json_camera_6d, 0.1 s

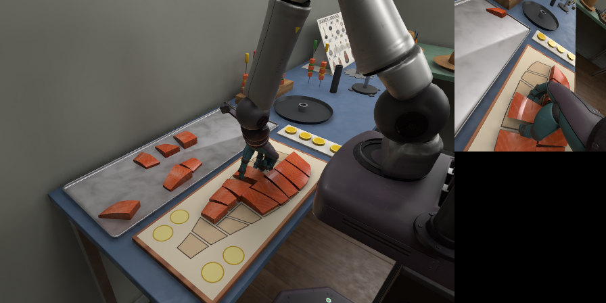R 65 58 843, -29 83 47, 68 -17 72, 55, tips 15 12 124, 24 82 125, 6 82 125, -10 41 65, -21 39 59. Base. Camera 571, 2 -82 -57
{"arm": {"position": [0.065, 0.058, 0.843], "rotation": [-0.680, -0.523, 0.514, 0.676, -0.174, 0.716], "gripper": 0.055, "thumb": [0.015, 0.012, 0.124], "index": [0.024, 0.082, 0.125], "middle": [0.006, 0.082, 0.125], "ring": [-0.010, 0.041, 0.065], "little": [-0.021, 0.039, 0.059]}, "base": [0.000, 0.000, 0.000]}

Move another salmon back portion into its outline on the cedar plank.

{"arm": {"position": [0.056, 0.058, 0.833], "rotation": [-0.660, -0.534, 0.529, 0.650, -0.052, 0.758], "gripper": 0.055, "thumb": [0.015, 0.012, 0.124], "index": [0.024, 0.081, 0.125], "middle": [0.006, 0.081, 0.125], "ring": [-0.010, 0.041, 0.065], "little": [-0.021, 0.039, 0.059]}, "base": [0.000, 0.000, 0.000]}
